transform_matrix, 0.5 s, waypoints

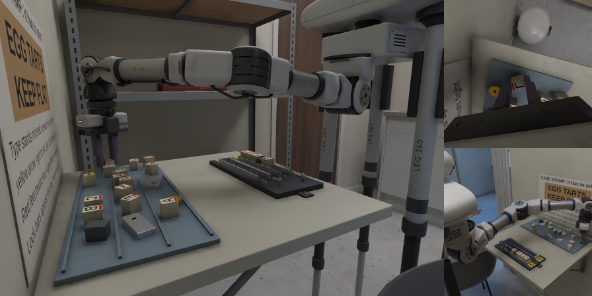R 871 -209 34, 0 -1 -100, -89 -45 0, 27. Base. Camera 913 515 194, -45 -87 -20, -88 47 -2
matrix: 0.454 -0.891 0.004 0.871 -0.891 -0.454 -0.007 -0.209 0.008 0.000 -1.000 0.034; gripper: 0.027
base: 0.000 0.000 0.000

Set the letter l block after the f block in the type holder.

matrix: 0.462 -0.887 0.004 0.871 -0.887 -0.462 -0.007 -0.209 0.008 0.000 -1.000 0.059; gripper: 0.017
